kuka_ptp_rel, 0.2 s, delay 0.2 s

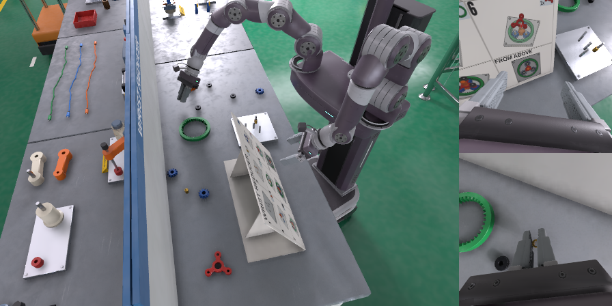R joints 43 50 24 72 72 34 58, 533 -471 44, 60 17 -78, 28 -96 1, 13. L joints 8 -5 59 119 115 42 8, 357 92 112, 44 -55 -71, -78 -62 1, 94. Torso joints 690. Base. Camera 873 603 974, -30 -56 -77, -85 52 -4

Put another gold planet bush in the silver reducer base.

R: PTP_REL {A1 -1.19, A2 -7.18, A3 3.17, A4 6.64, A5 0.15, A6 1.43, A7 -5.33}
R: GRIP(0.0)
L: PTP_REL {A1 -0.08, A2 0.00, A3 -0.01, A4 -0.02, A5 0.05, A6 -0.04, A7 0.03}
